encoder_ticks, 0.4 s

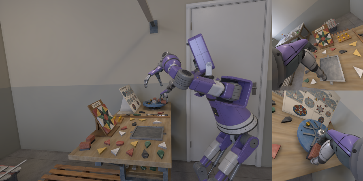R joints 91 132 -84 121 64 -42 59, 241 -597 97, 0 0 -100, 64 -77 0, 54, tips 16 7 124, 24 76 125, 6 76 125, -10 43 55. L joints 133 4 -62 92 66 -115 77, 478 -79 343, 0 0 -100, -100 0 0, 96, tips 15 12 123, 21 -106 124, 4 -106 125, -13 -107 122. Torso joints 396. Base. Camera 762 1050 480, -13 -98 -15, -99 14 -5
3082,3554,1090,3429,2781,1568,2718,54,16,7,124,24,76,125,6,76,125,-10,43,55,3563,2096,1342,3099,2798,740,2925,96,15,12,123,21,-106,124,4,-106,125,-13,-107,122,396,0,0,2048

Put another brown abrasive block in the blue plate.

3076,3534,1096,3401,2790,1570,2709,39,17,31,121,23,64,123,6,66,122,-10,43,55,3563,2096,1341,3098,2798,741,2925,96,15,12,123,21,-106,124,4,-106,125,-13,-107,122,396,0,0,2048
